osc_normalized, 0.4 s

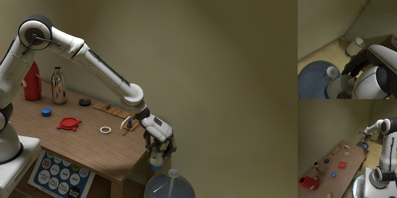R 224 -621 119, 0 0 -100, -11 -99 0, 44, tips 20 34 176, 34 99 178, 9 100 178, -15 61 79, -31 59 72. Base. Camera -750 -604 877, 89 4 -46, 10 -99 10

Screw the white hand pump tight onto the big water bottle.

[-0.057, -0.287, -0.020, 0.004, -0.013, -0.606, 0.57, 0.000, 0.000, 0.000, 0.000, 0.000, 0.000, 0.000, 0.000, 0.000, 0.000, 0.000, 0.000, 0.000, 0.000, 0.000, 0.000, 0.000, 0.000]
